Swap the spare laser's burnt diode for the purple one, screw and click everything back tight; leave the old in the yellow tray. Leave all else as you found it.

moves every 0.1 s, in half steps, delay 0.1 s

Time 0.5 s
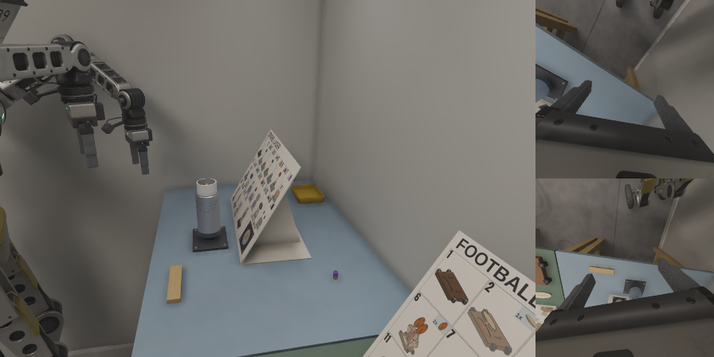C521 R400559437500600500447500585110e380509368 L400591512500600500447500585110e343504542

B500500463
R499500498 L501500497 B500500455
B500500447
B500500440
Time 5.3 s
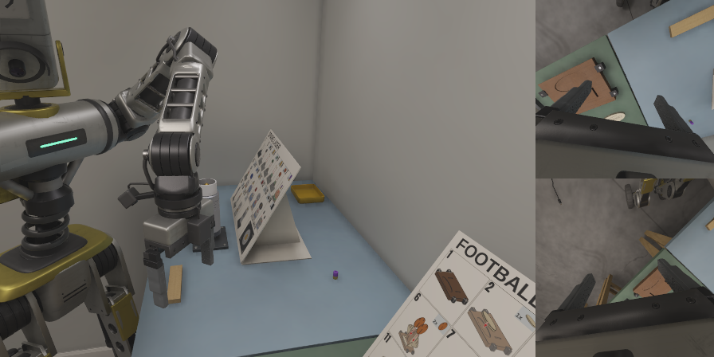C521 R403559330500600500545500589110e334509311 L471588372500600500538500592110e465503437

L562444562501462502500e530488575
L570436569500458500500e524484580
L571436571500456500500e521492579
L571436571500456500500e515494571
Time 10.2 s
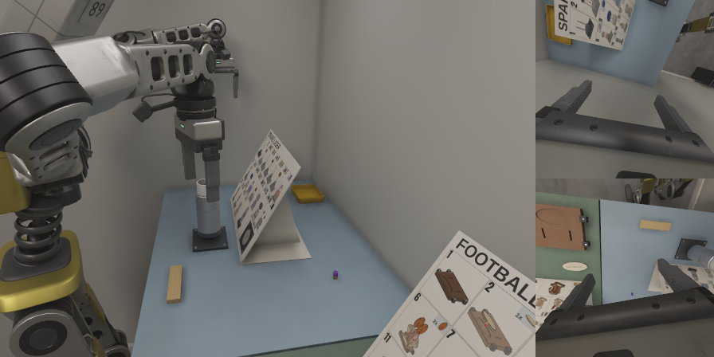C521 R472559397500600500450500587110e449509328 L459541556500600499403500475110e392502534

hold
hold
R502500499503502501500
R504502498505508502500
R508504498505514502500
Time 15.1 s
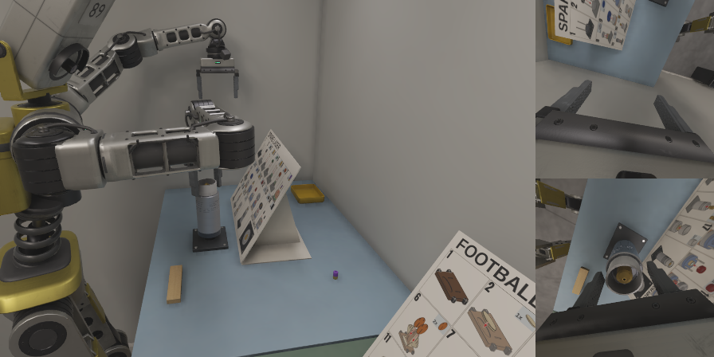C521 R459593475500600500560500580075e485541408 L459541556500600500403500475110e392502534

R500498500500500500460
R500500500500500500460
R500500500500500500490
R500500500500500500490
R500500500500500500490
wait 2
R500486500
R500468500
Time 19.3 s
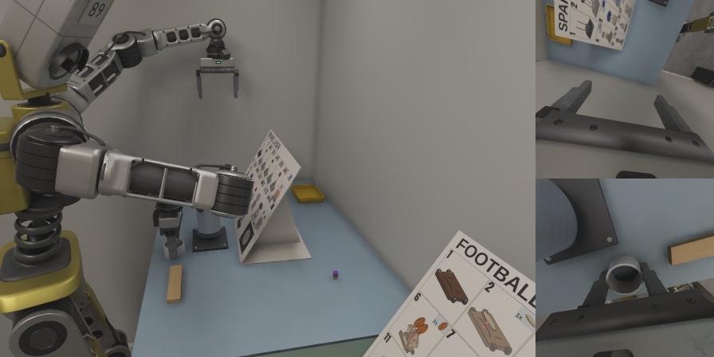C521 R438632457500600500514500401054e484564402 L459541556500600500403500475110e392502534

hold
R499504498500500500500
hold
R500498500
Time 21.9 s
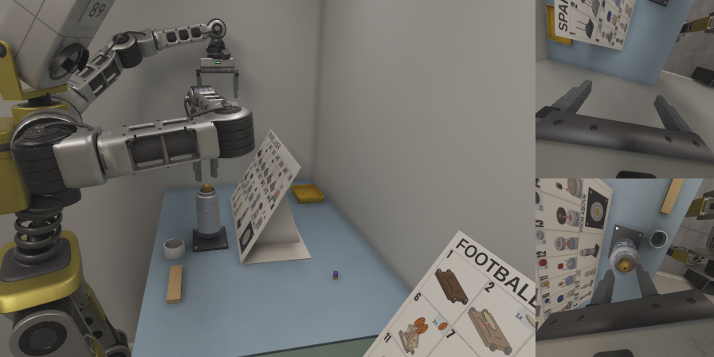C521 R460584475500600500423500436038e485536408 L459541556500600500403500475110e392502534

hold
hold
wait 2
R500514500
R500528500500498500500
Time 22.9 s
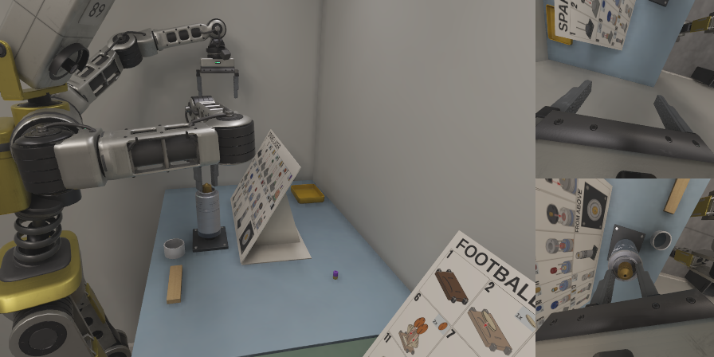C521 R460591475500600500424500435038e485539407 L459541556500600500403500475110e392502534

hold
hold
R500500500500500500462
hold
hold
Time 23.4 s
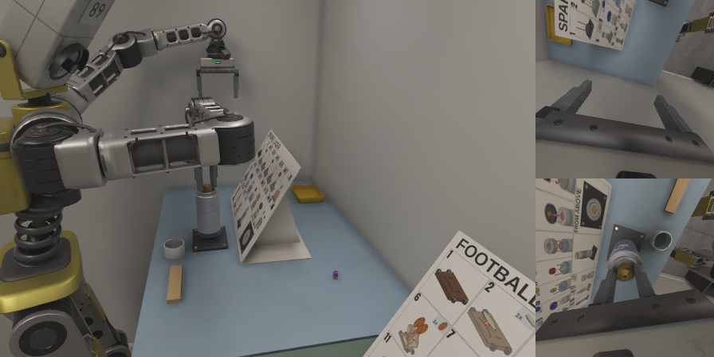C521 R459592475500600500424500435024e485539407 L459541556500600500403500475110e392502534

hold
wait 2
R500500500500452500500
R500500500500402500500
R500500500500382500500
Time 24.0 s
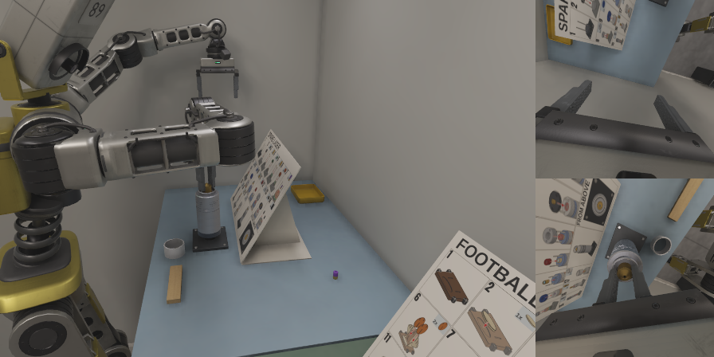C521 R459592475500600500451500413024e485540407 L459541556500600500403500475110e392502534

R500500500500382500500
R500500500499382498500
R500500500499382498500
R500500500500382500500
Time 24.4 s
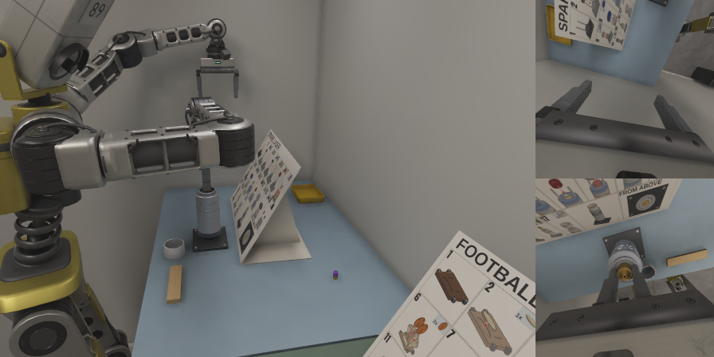C521 R459592475500600500537500407024e485540408 L459541556500600500403500475110e392502534

R500500500500382500500
R500500500500382500500
R502500499500382500500
R502500499500382500500
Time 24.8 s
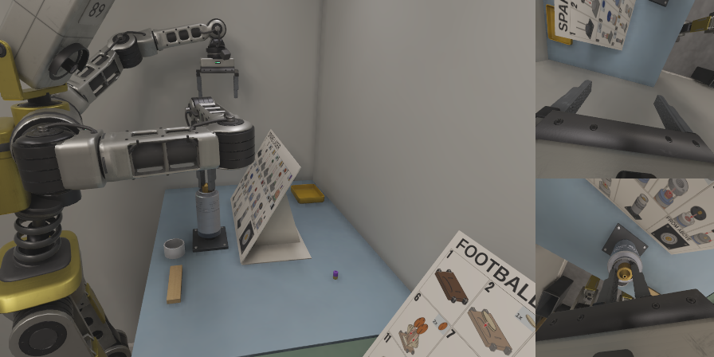C521 R459592475500600500592500460024e485541408 L459541556500600500403500475110e392502534

R502500499500384500500
R502500499500384500500
R502500499500382500500
R502500499500382500500
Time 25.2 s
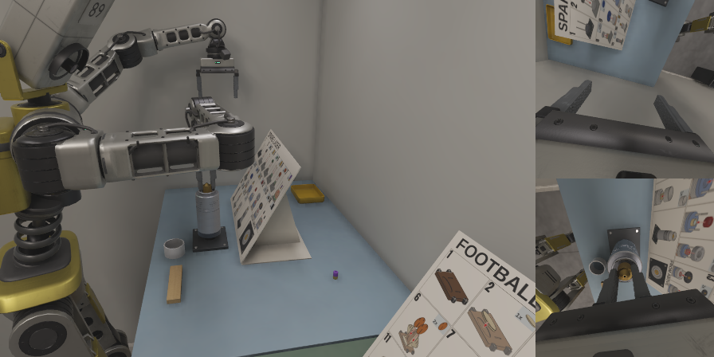C521 R459591475500600500584500555024e485542408 L458541556500600499403500475110e392502534

R502500499500382500500
R502500499500382500500
R502500499500382500500
R502500499500382500500
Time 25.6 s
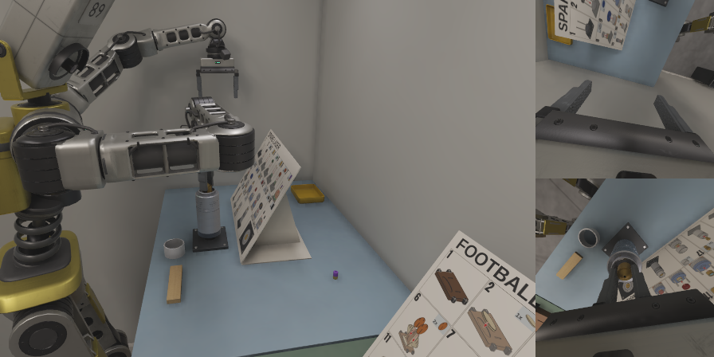C521 R459591475500600500510500600024e485542408 L459541556500600499403500475110e392502534

R502500499500382500500
R502500499500382500500
R502500499500382500500
R502500499500384500500
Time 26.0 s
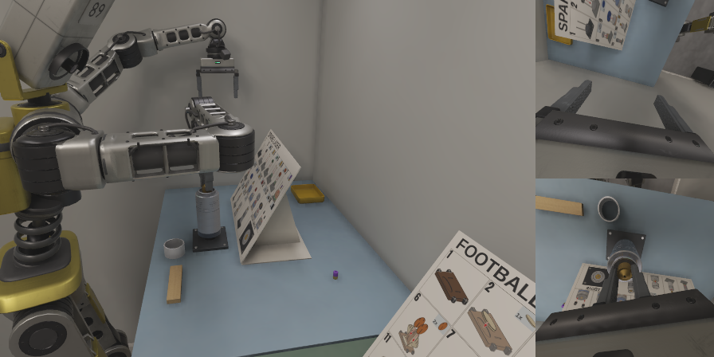C521 R459591475500600500437500578024e485543408 L459541556500600500403500475110e392502534

R502500499500384500500e501494497
R502500499500382500500
R502500499500390500500
R500500500500432500500
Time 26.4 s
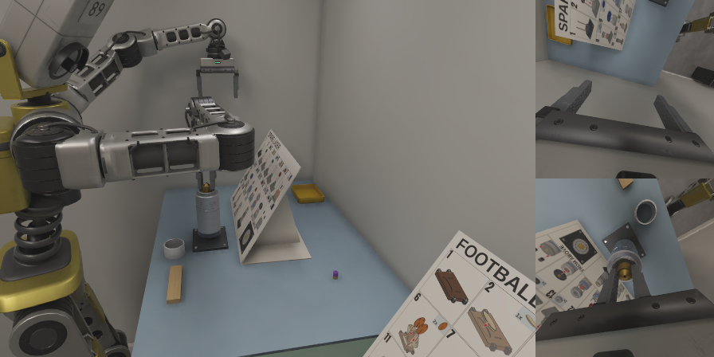C521 R459591475500600500400500492024e485542408 L459541556500600500403500475110e392502534

R500500500500484500511
R500500500500544500500
R500500500500592500500
R500500500500614500500
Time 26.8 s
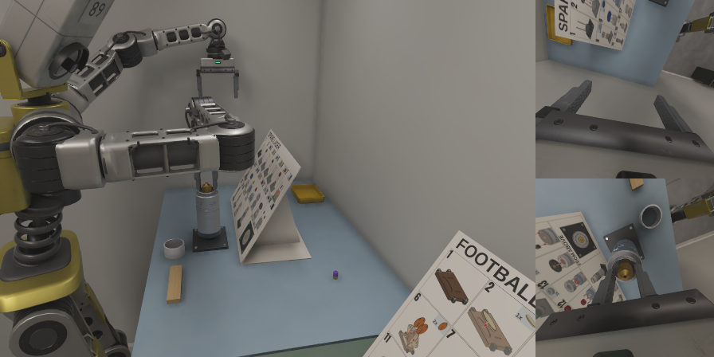C521 R459591475500600500401500517035e485542408 L459541556500600500403500475110e392502534

R500500500500618500500
R500500500500618500500
R500500500500618500500
R500500500500618500500
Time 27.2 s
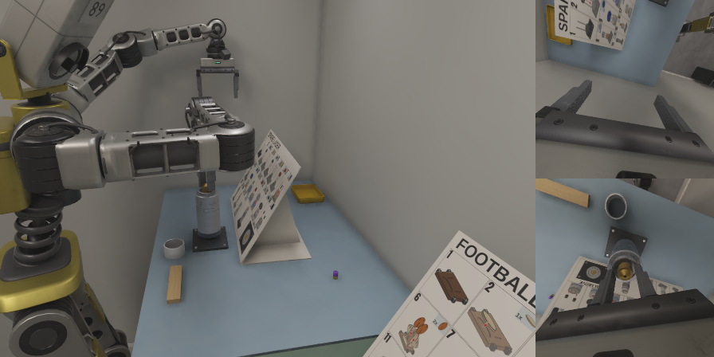C521 R460591475500600500451500587035e485542408 L459541556500600500403500475110e392502534

R500500500500618500500
R500500500502618499500
R500500500502618499500
R500500500500616500500
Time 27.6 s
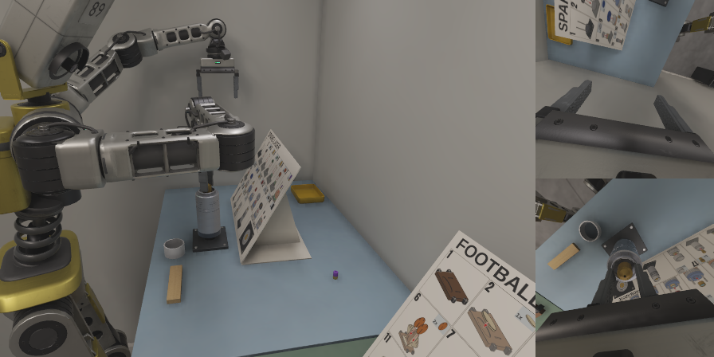C521 R460591475500600500537500593035e485542408 L459541556500600500403500475110e392502534

R500500500501616502500
R500500500500618500500e501492497
R500500500500618500500
R498500501500618500500
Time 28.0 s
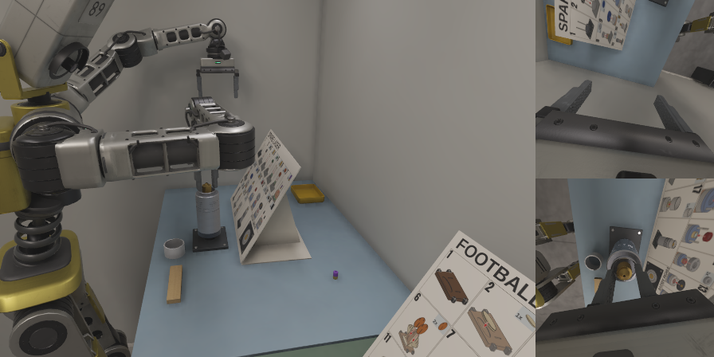C521 R460591475500600500595500531035e485541408 L459541556500600500403500475110e392502534

R500500500500618500500
R500500500500618500500
R500500500500618500500
R500500500500618500500
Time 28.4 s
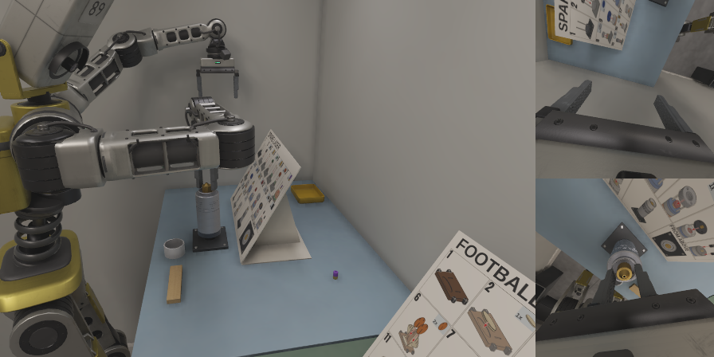C521 R460591475500600500584500445035e485541408 L459541556500600500403500475110e392502534

R500500500500618500500
R500500500500618500500
R500500500500608500500
R500500500500568500500
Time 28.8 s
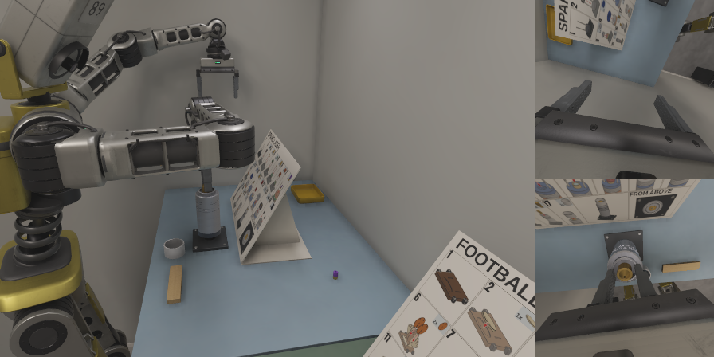C521 R460591475500600500522500402035e485541408 L459541556500600500403500475110e392502534

R500500500500516500465
R500500500500454500500
R500500500500406500500
R499500498500386500500
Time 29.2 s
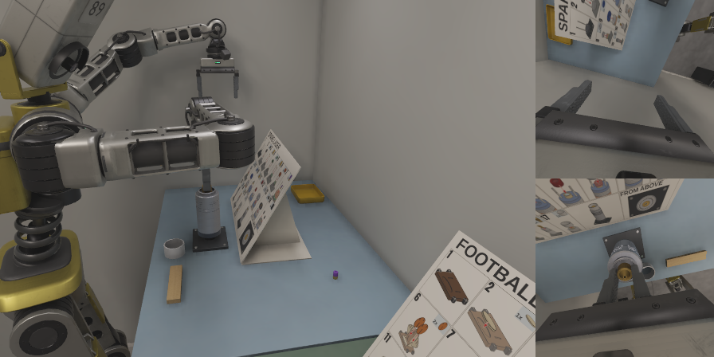C521 R460591475500600500537500407024e485541408 L459541556500600500403500475110e392502534

R499500498500382500500
R499500498500382500500
R499500498500382500500
R501500497500382500500
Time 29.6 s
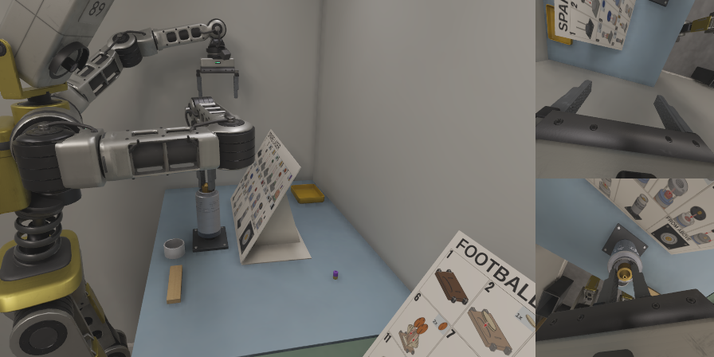C521 R459591475500600500595500470024e485541408 L459541556500600499403500475110e392502534

R501498497500382500500
R501498497500382500500
R501498497500382500500
R502498499500384500500
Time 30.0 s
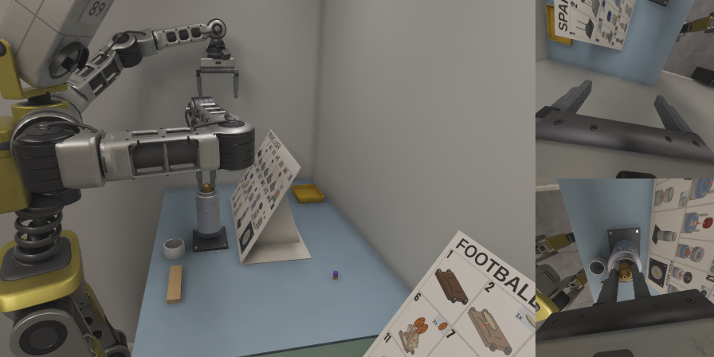C521 R459591475500600500583500555024e485542408 L459541556500600499403500475110e392502534

R502500499500384500500
R502500499500382500500
R502500499500382500500
R502498499500382500500
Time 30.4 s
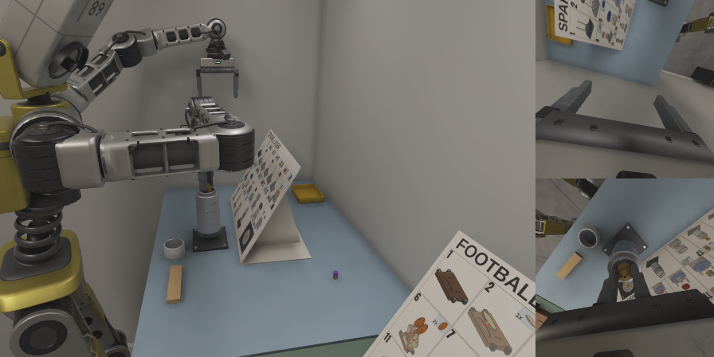C521 R459591475500600500510500599024e485542408 L459541556500600500403500475110e392502534

R502498499500382500500
R502500499500382500500
R502500499500382500500
R502500499500384500500
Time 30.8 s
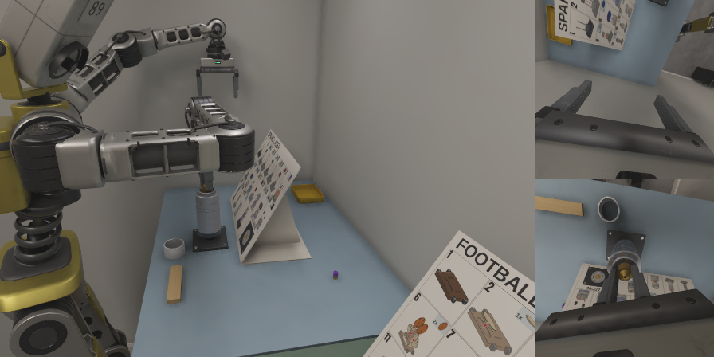C521 R459591475500600500429500570024e485543408 L459541556500600500403500475110e392502534

R503500501500384500500
R503498501500382500500
R501498502500390500500
R500500500500432500500
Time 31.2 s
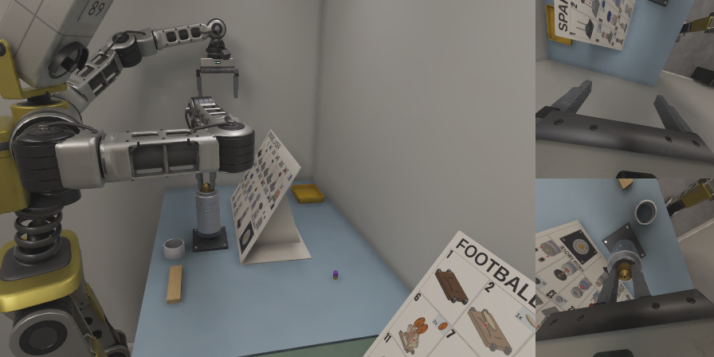C521 R459591475500600500400500502024e485543408 L459541556500600500403500475110e392502534

R500500500500476500500
R500500500500496500500
hold
R500500500500508500511
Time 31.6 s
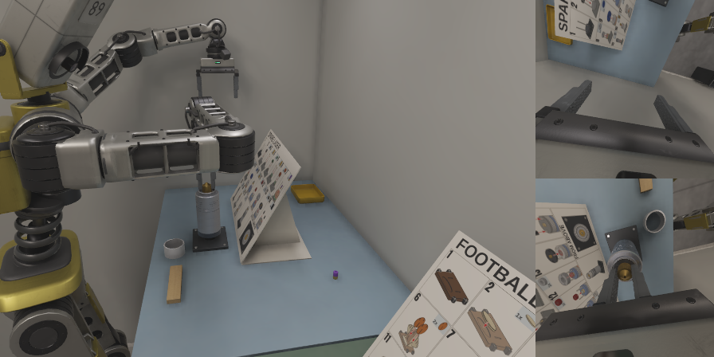C521 R459591475500600500402500482024e485543408 L459541556500600500403500475110e392502534

R500500500500548500500
R500500500500592500500
R500500500500614500500e502494499
R500500500500618500500
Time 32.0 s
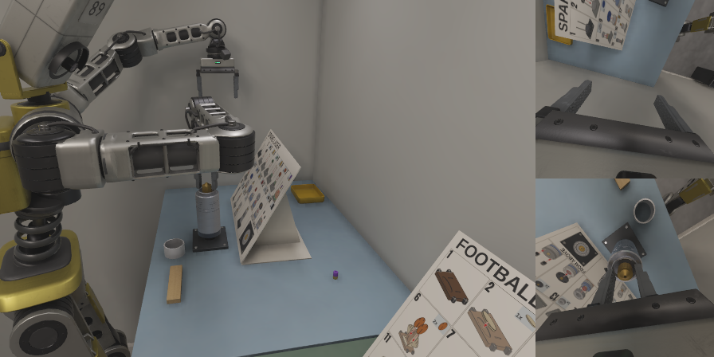C521 R459591475500600500404500528035e485543408 L459541556500600500403500475110e392502534

R500500500500618500500
R500500500500618500500
R500500500500618500500
R500500500500618500500
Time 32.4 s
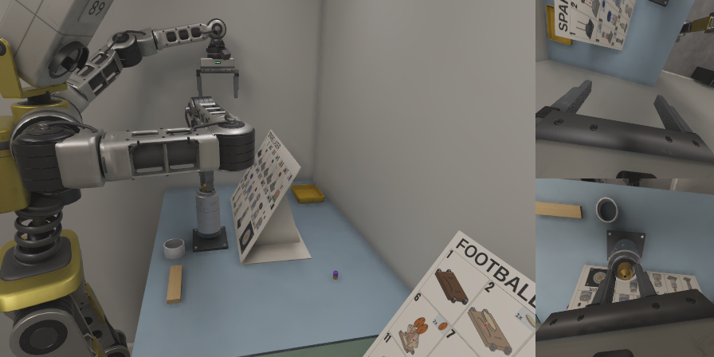C521 R460591475500600500472500596035e485542408 L459541556500600500403500475110e392501534

R500500500502618499500
R500500500502618499500
R500500500500616500500
R500500500501616502500e500494500
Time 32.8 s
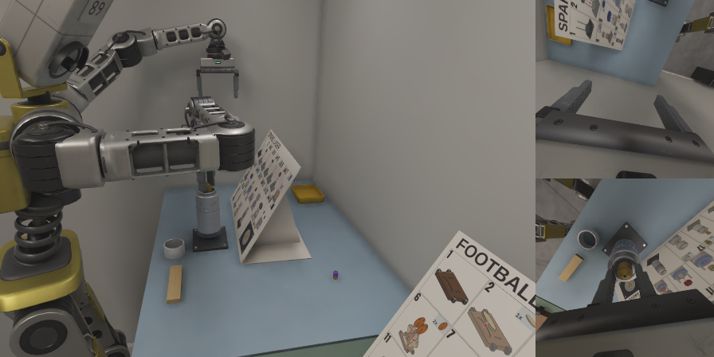C521 R460591475500600500556500583035e485542408 L459541556500600500403500475110e392501534

R500500500500618500500
R500500500500618500500
R500500500500618500500
R500500500500618500500
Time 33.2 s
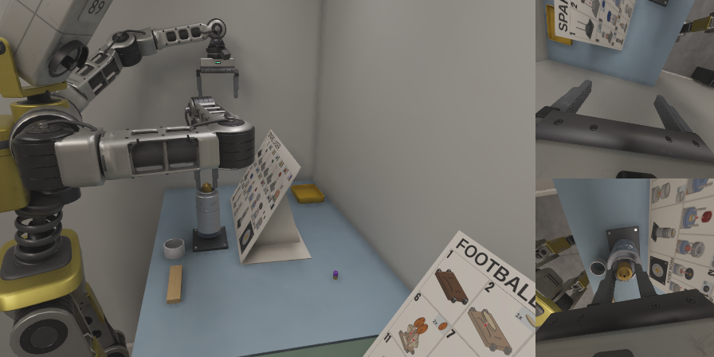C521 R460591475500600500600500509035e485541408 L459541556500600500403500475110e392501534

R500500500500618500500
R500500500500618500500
R500500500500618500500e501492497
R500500500500618500500 Le503506496
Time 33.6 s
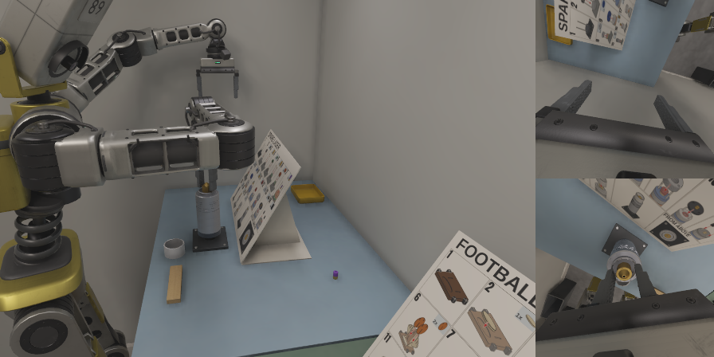C521 R460591475500600500570500428035e485541408 L459541556500600500403500475110e392501534

R500500500500618500500
R500498500500608500500
R500498500500568500500
R500500500500516500465
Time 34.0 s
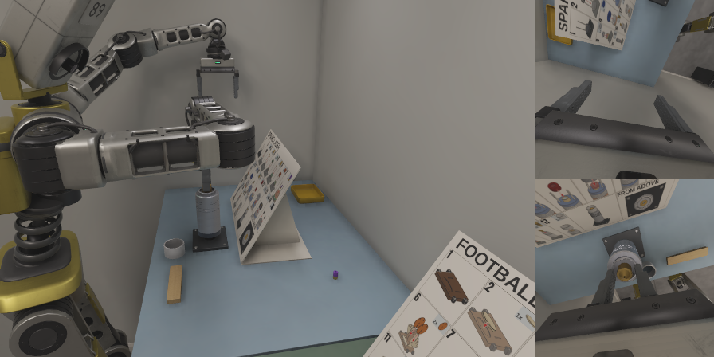C521 R460591475500600500504500400035e485541407 L459541556500600500403500475110e392502534

R500500500500454500500
R500500500500406500500
R499500498500386500500
R499500498499382498500e500496500
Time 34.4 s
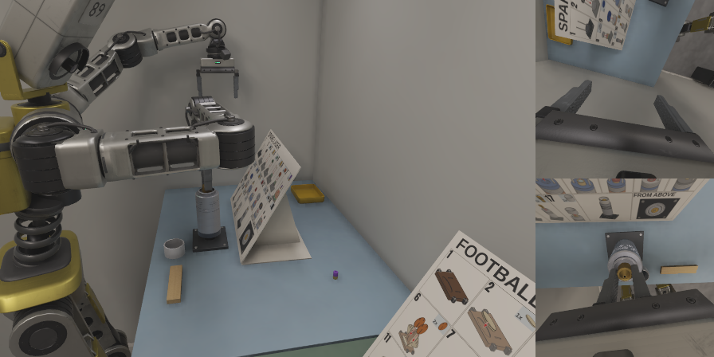C521 R460591475500600500557500418024e485541408 L459541556500600500403500475110e392502534

R499500498500382500500
R499500498500382500500
R501500497499382498500
R501500497500382500500
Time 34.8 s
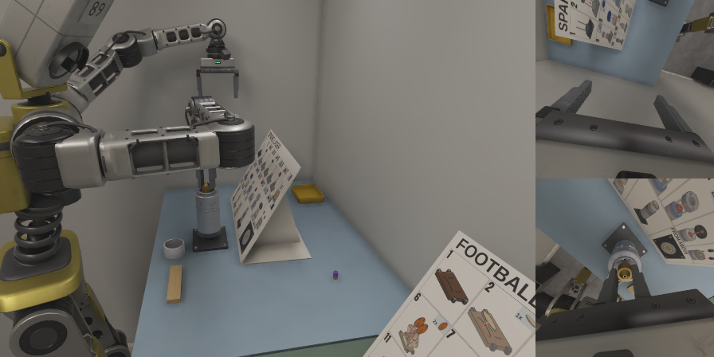C521 R459591475500600500600500492024e485541408 L459541556500600499403500475110e392502534

R501500497500382500500
R501500497499382498500
R502500499500384500500
R502500499500384500500
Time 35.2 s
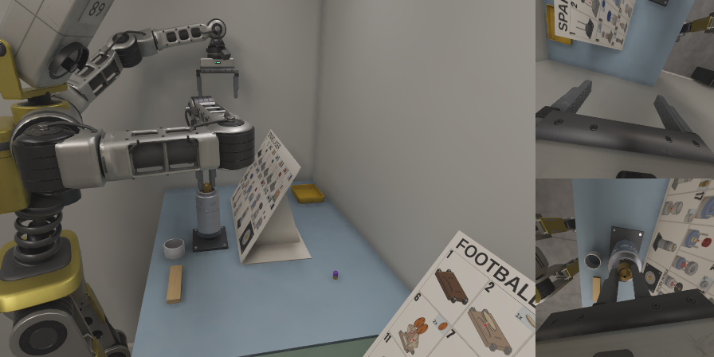C521 R459591475500600500569500572024e485542408 L459541556500600499403500475110e392502534

R502500499502382499500
R502500499500382500500
R502500499500382500500
R502500499502382499500
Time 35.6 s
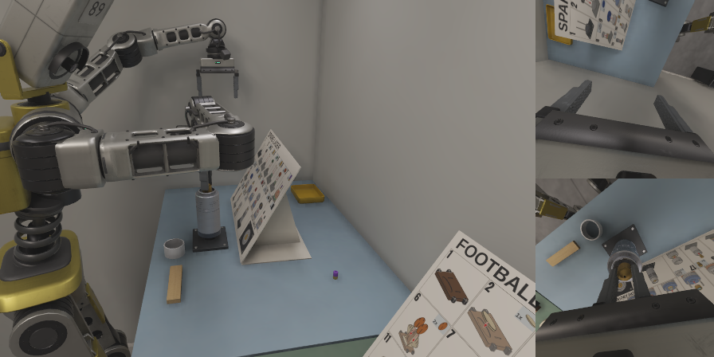C521 R459591475500600500488500599024e485542408 L459541556500600500403500475110e392502534

R502500499502382499500
R502500499500382500500
R503500501500382500500
R503500501502382499500
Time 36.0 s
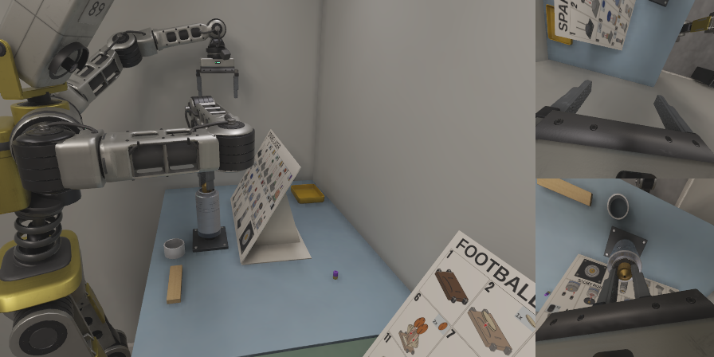C521 R459591475500600500415500553024e485542408 L459541556500600500403500475110e392502534

R503500501502384499500
R501500502500392500500
R501500502500432500500
R500500500500482500511
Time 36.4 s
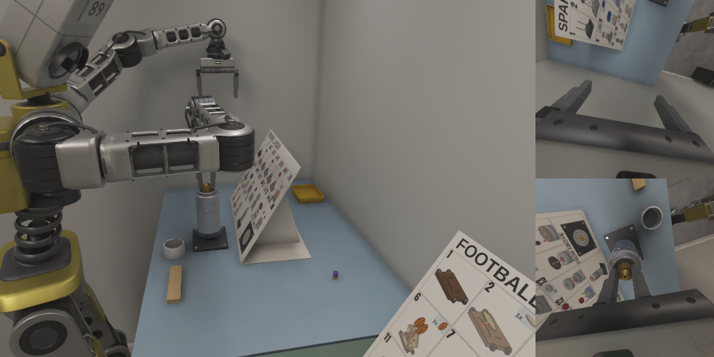C521 R459591475500600500401500486024e485543408 L459541556500600500403500475110e392502534

R500500500500544500500
R500500500500594500500
R500500500500614500500
R500500500500618500500
